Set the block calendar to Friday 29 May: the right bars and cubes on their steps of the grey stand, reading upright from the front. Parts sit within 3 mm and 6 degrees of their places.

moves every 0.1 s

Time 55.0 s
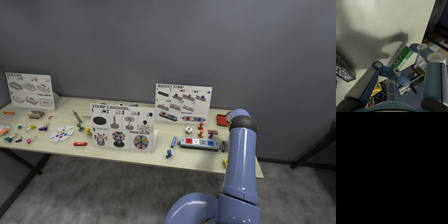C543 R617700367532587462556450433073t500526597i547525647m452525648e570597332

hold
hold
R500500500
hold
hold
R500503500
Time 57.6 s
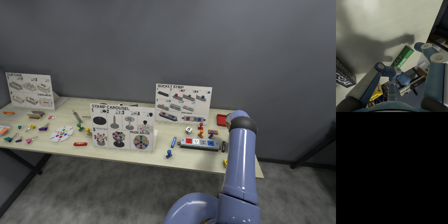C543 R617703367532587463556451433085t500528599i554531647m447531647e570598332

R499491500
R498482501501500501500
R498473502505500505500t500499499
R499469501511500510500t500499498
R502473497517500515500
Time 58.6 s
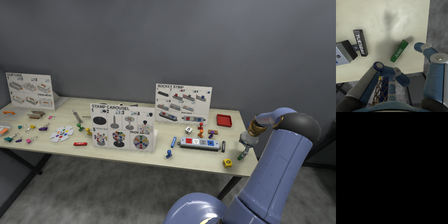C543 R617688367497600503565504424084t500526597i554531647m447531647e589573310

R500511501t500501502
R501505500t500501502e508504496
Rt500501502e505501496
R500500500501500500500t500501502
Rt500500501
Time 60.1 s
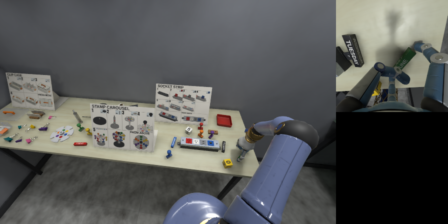C543 R617700368494600507564509423085t500528601i554531647m447531647e594581311

Rt500499499
Rt500499499
Rt500500499i493495500m508496500
Ri491494501m509495501
Rt500501500i491495500m509495500
Rt500500501i491495500m509495500
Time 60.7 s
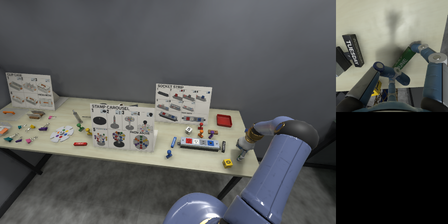C543 R617700368494600507564509423076t500528599i549527647m452527647e594581311

Rt500500502i490496500m510496500
Rt500500502i491497500
Rt500501502i491499500m509499500
hold
hold
hold
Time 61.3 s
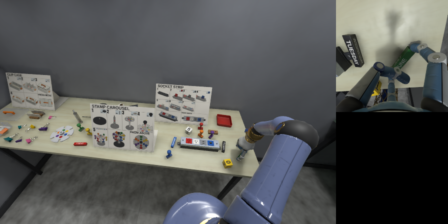C543 R617700368494600507564509423075t500529602i548525647m452525647e594581311

hold
R500489499
R498476499
R487464501500502500500
R474457503500505500500
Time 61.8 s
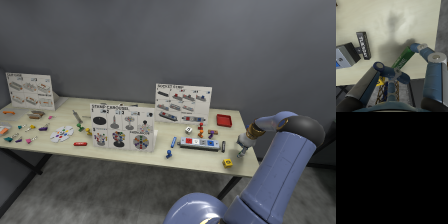C543 R615691368494600507563509423075t500529602i548525647m452525647e591575309

R463455505500507500500
R455455505499508501500
R452456506499508501500e468468491
R452456506499508501500e469471489
R452457506500508501500e468474488
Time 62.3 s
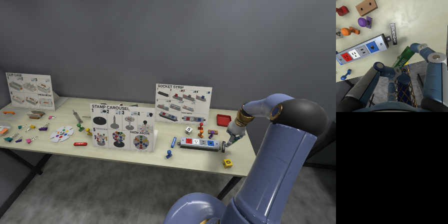C543 R593668371495600508551509415075t500529602i548525647m452525647e574556304

R452456506500509501500e468477487
R451456506499509501500e469479487
R451456506499508501500e471482487
R452456506499508500500e473485487
R452456506499508500500
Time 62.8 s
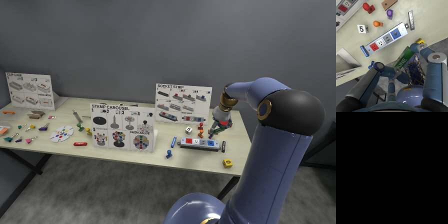C543 R565642374497600509536509407075t500529602i548525647m452525647e558545297

R452457506500508501500
R454458506500508501500
R459462504499508501500
R467470503499506501500
R481483502500503501500
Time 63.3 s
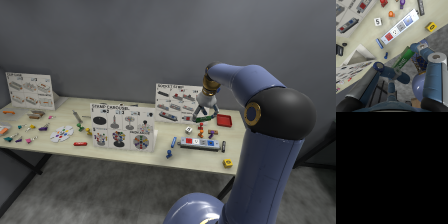C543 R544623377497600509523509403075t500529602i548525647m452525647e548541292

R494494501
R500499501500500500500
hold
hold
hold
R500500500 B502504500
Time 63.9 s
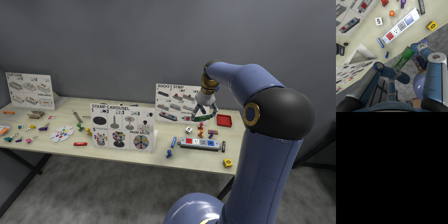C543 R543622377497600509523509403075t500529602i548525647m452525647e547541292

B505510500
B508518500
B511525500
B514532500
B517539500
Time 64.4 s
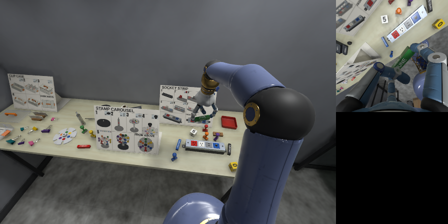C543 R543622377497600509523509403075t500529602i548525647m452525647e547541292

B520545500
B523551500
B525556499
B526559499
B528562500
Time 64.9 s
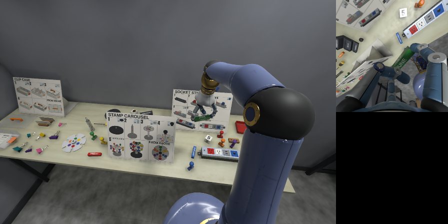C543 R543623377497600509523509403075t500529602i548525647m452525647e547541292

B529565500
B530566500
B530566499
B529566499
B529565500
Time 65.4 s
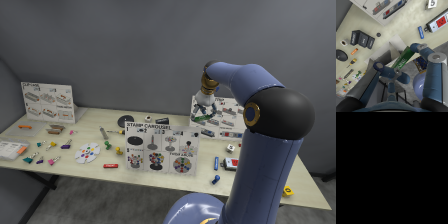C543 R543623377497600509523509403075t500529602i548525647m452525647e547541292

B528563500
B527559500
B525555500
B523551500
B520546499
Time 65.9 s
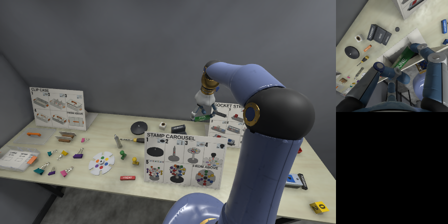C543 R543623377497600509523509403075t500529602i548525647m452525647e547541292

B517539500
B514532500
B511525500
B508518500
B505511500
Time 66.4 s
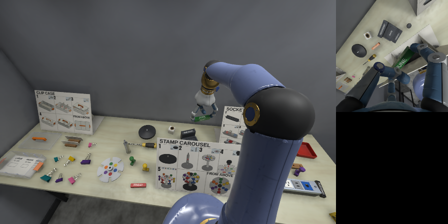C543 R543623377497600509523509403075t500529602i548525647m452525647e548541292

hold
hold
hold
hold
R500509500
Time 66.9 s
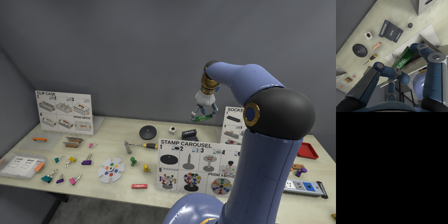C543 R543623377497600509523509403075t500529602i548525647m452525647e547541292

R501519500
R501532501
R501543501
R501550501
R501554501e498512520
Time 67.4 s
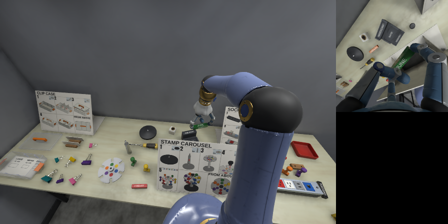C543 R544638377497600508523509403075t500529602i548525647m452525647e548545298

R501556500501499501500e491514522
R500557500e486516524
R501556501e485519526
R501556501e487522527
R501552501e491523526
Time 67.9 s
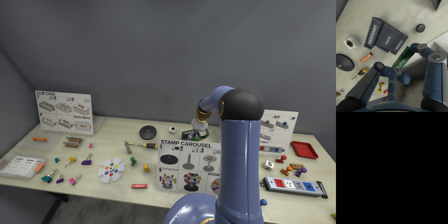C543 R544668378496600509524509403075t500529602i548525647m452525647e542554312

R501544501
R500533501
R500524501
R500513500
R500504500
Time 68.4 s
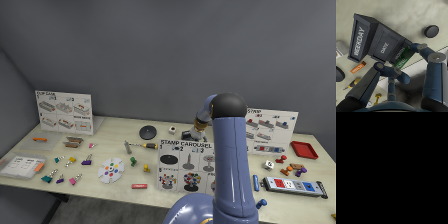C543 R544688378496600509524510403075t500529602i548525647m452525647e542563320

hold
hold
R499507500496500501500
R498513500492499502500
R498516501490499502500
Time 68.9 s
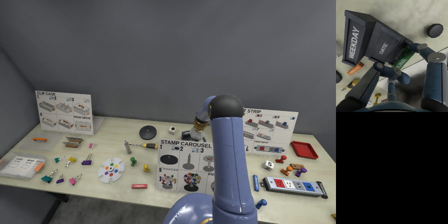C543 R544691378494600502524503403075t500529602i548525647m452525647e542566322

R498515501491499502500
R499511500494500502500
R500506500498500501500
R500504500
R500504500
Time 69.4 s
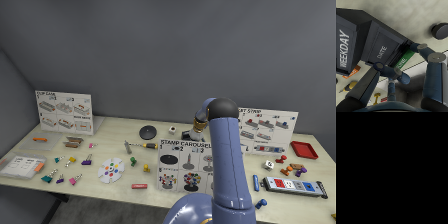C543 R543696378493600495525497403075t500529602i548525647m452525647e543573327

hold
R502501500
R503501501
R503501501
R501501500501500498500i494499500
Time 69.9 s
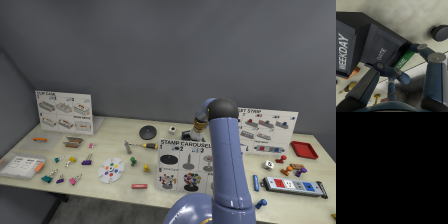C543 R544697378493600495525497403075t500529602i547525647m452525648e543573327

R500502500501500496500
R499502500501500495500
R498502500502500495500
R498501501e487500499
R498500502502500500500e492500499
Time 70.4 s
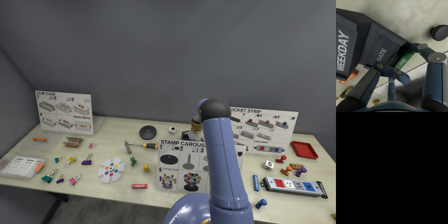C543 R544697379500600497525497403075t500529602i548525647m453526648e537573327

R499500502505500501500
R499499500508500502500
R500499498509500502500
R501500498508500502500
R500500499506500501500
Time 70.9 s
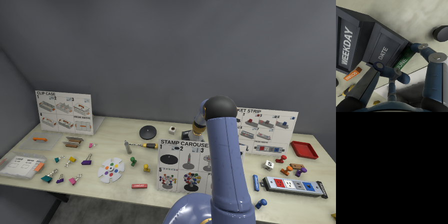C543 R543696379497599510524510404076t500529602i549526647m453527647e539569325

R500501500m506498500
hold
R500502501500500500500i493499500
R500500500
hold
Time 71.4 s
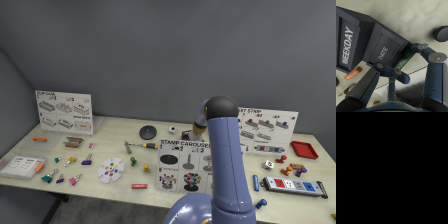C543 R543696379497599510525511404076t500529602i549526647m453527647e540568324

hold
hold
hold
Ri508504500m493504500
Ri509505499m491505499
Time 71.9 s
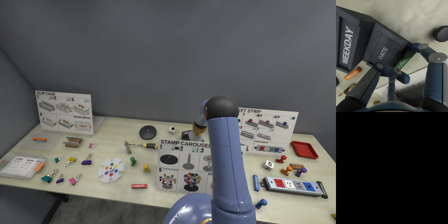C543 R543696379497599511524511404080t500529602i551528647m451528647e540568324

Ri509505499m491505499
Ri507504499m492505499
Ri502502500m497502500
Ri499501500
Rt500499499m501500500
Rt500498500i498500501
Rm501500500
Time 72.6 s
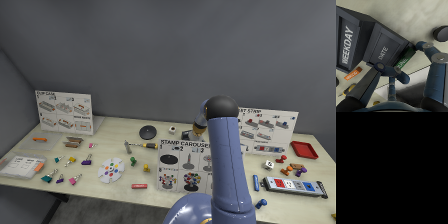C543 R543696379497599511524511404090t500528601i557533646m443533647e540568324

Rt500499498
hold
Rt500500497
R500498500
R500489500
R500478499t500499499
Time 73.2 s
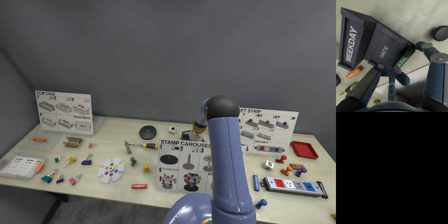C543 R543695379497599511525511404089t500527599i557533647m443533647e539567323

R501463498
R504451499t500499499
R514447499t500499498
R527450499t500500498
R543463498
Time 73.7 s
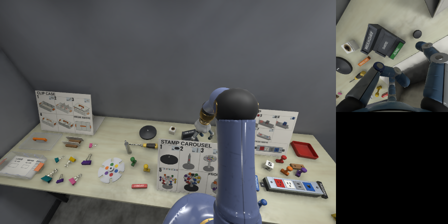C543 R549671378497599512524512404088t500526596i557533647m443533647e541554311

R555476498
R562486498
R563492498501502500500t500500501e532502498
R562496496505508501500
R562498494510515502500t500501502
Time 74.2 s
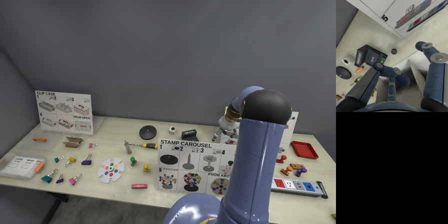C543 R583663376496599516517517403089t500526596i557533647m443533647e556553308

R561498489515521502500
R559498485518524501500t500501502
R558499480519526499500t500500501
R555500477519526497500t500499499
R546501475516523496500t500499499
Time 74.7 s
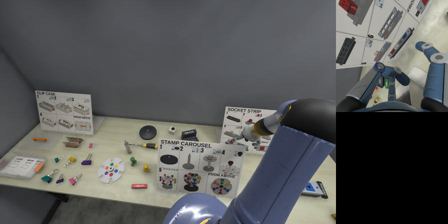C543 R614663368511588545476547415089t500526598i557533647m443533647e571549295

R538502475513520495500t500499499
R534504475512519495500t500499498
R534504473512519494500t500500498
R534501471512519493500e552521443
R534500469513521491500e542524451
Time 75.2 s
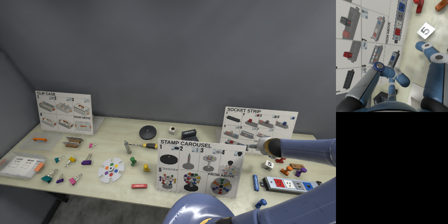C543 R631664355535577553457564436088t500526596i557533647m443533647e595554271

R536503466514523489500t500500501
R538504461514525487500t500500501
R536505458513526485500t500501502
R533506458511527484500
R531507457510527483500t500501502
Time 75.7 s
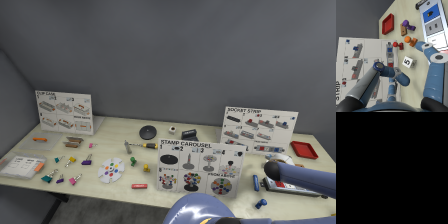C543 R653665331577550540456587477089t500527598i557533647m443533647e611569256

R530508456508526482500t500500501
R530508454506525482500t500499499
R532509453503521485500t500499499
R534509453501513491500t500499499
R536509451501506495500t500499498
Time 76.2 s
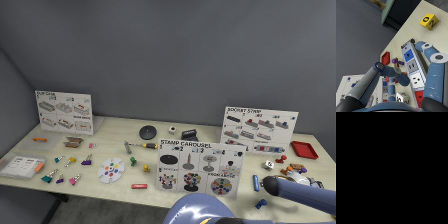C543 R668668308595528514473596496088t500526597i557533647m443533647e619584254

R537509449t500500498
R536512450t500500499
R536515452
R534521459t500500501
R531530469
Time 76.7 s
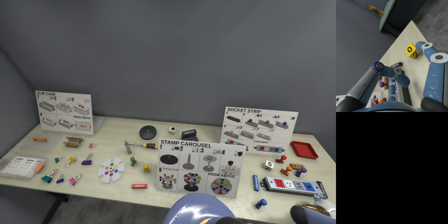C543 R687675283596525512475597497088t500526596i557533647m443533647e619587238

R525534482t500501501
R519529494t500501502
R512519500
R505509502
Rt500499499
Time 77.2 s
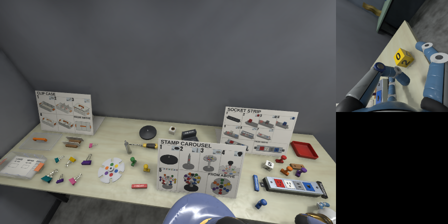C543 R696687278596526512475597497089t500527598i557533647m443533647e622599236

R500500501
hold
Rt500499498
Rt500500498
Rt500500499i491495501m509495501
hold
Rt500500501i491495501m509495501
Rt500501501i491495500m509495500
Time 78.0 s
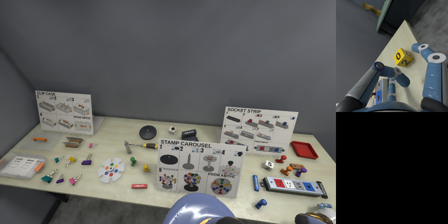C543 R696688278596526512474597497076t500526596i549528648m451528648e622599236

Rt500501501i491495500m509495500
Rt500501502i491495500m509495500
Ri493496499m508496499
Rt500501502m505497499
Rt500501502
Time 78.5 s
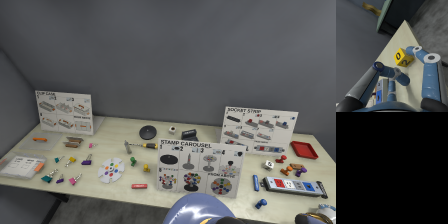C543 R696688278596526512474597497059t500528600i537521647m464521647e622599236

Rt500501503
hold
Rt500500502
hold
R502504500499501500500t500500501
R507514501499502500500
R510520502
R510517501
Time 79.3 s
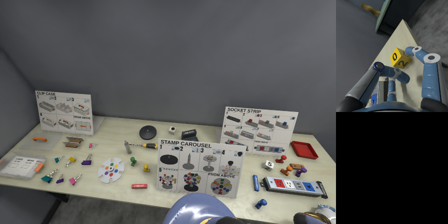C543 R699692279596526511474597497059t500528602i537521647m464521647e623604238

R507511501
R504506501
hold
hold
hold
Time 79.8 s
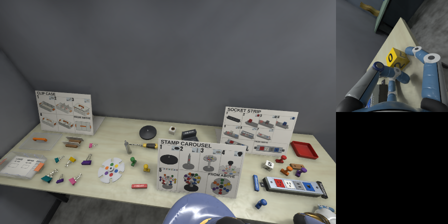C543 R701696279596526511474597497059t500528602i537521647m464521647e624607239

hold
Ri491495501m508495501
Ri492495501
Ri491495501m508495501
Ri490494499m509495500
Ri490494499m509495499
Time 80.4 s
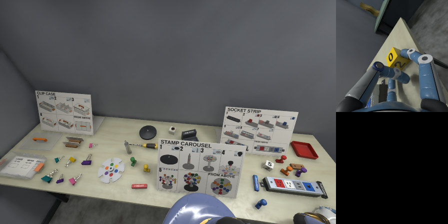C543 R701696279596526511474597497044t500528602i527515648m473516648e624607239

Ri490494498m510495499
Ri489495498m511495498
hold
Ri489498497m511498497
Ri489499497
hold
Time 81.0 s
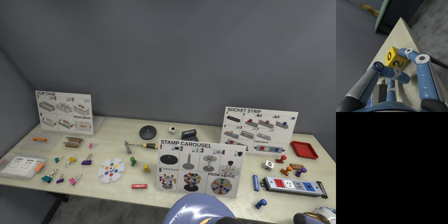C543 R701696279596526511474597497040t500528602i525511649m474512649e624607239

hold
R496490500
R493478499499500500500
R490463499497497502500
R489452500494494503500
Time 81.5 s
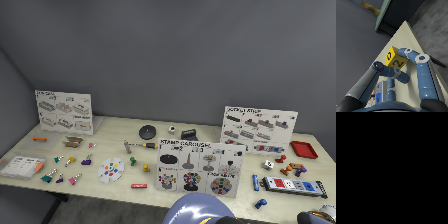C543 R698684279595528513473596493040t500528602i525511649m474512649e622598237

R489443503491492504500
R489440508488490505500
R483444518487488506500
R475452528488487507500
R467465538489486509500
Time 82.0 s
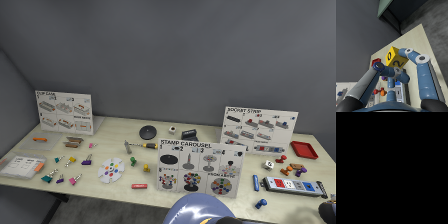C543 R688657288588541524467589468040t500528602i525511649m474512649e606564241

R463475544490486510500
R462484546491486510500
R461489548491486511500
R460493549492487511500
R459495550493487511500
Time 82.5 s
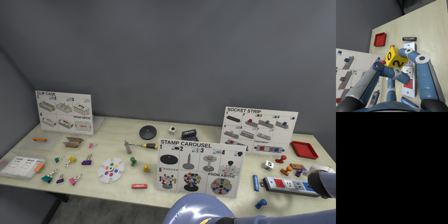C543 R667651313571561536463575446040t500528602i525511649m474512649e590548255

R460497549493487511500
R460498547493487511500
R459499548493487511500
R458500546493488510500
R459500544493488510500
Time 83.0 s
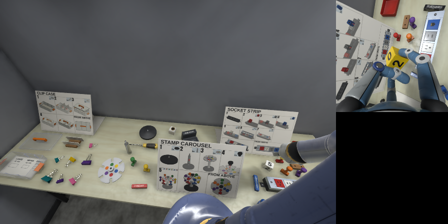C543 R645652338549577540464560429040t500528602i525511649m474512649e578542272

R459499541494488510500
R457498541494488509500e462501540
R454500541492488509500e466504536
R452501540491488509500
R450501538491488508500
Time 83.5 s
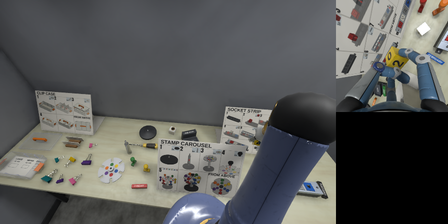C543 R620652359526589538472544415040t500528602i525511649m474512649e560543291

R448501535491488508500
R447501533490488508500
R446501531490488507500
R444502530490487507500
R443502526489488506500
